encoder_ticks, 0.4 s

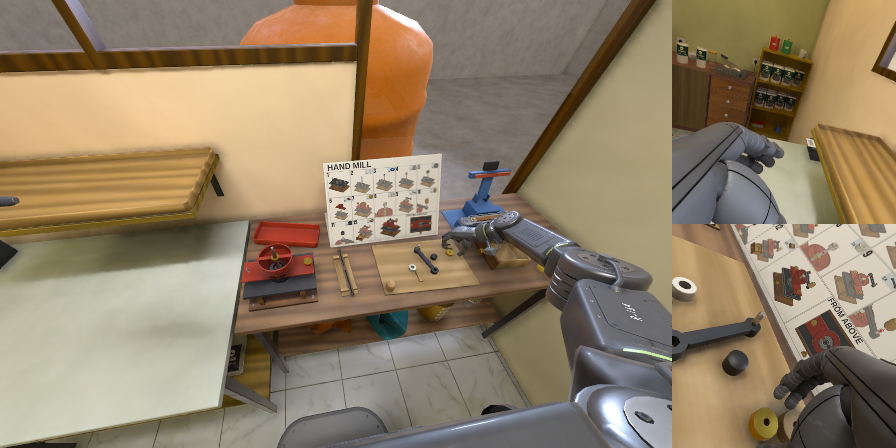R joints 56 54 -80 36 135 -49 -81, 551 -491 39, 0 0 -100, 81 59 0, 39, tips 12 14 104, 20 65 105, 5 65 105, -8 34 55, -18 33 50. L joints 13 142 -4 142 -111 78 5, 398 419 482, 79 25 -56, 30 -95 0, 81, tips 13 10 103, 18 -89 104, 3 -89 105, -11 -90 102, -24 -88 86. Torso joints 776. Base. Head -9 46. Camera 132 -13 667, 69 -10 -72, -15 -99 0
2684,2657,1137,2453,3587,1488,1129,39,12,14,104,20,65,105,5,65,105,-8,34,55,-18,33,50,2198,3665,2000,3666,784,2935,2109,81,13,10,103,18,-89,104,3,-89,105,-11,-90,102,-24,-88,86,776,0,0,2048,1950,2569

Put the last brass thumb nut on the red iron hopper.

2668,2620,1153,2398,3595,1482,1097,39,13,14,104,20,65,105,5,65,105,-8,34,55,-18,33,50,2198,3665,2000,3666,784,2935,2109,81,13,10,103,18,-89,104,3,-89,105,-11,-90,102,-24,-88,86,776,0,0,2048,1951,2569
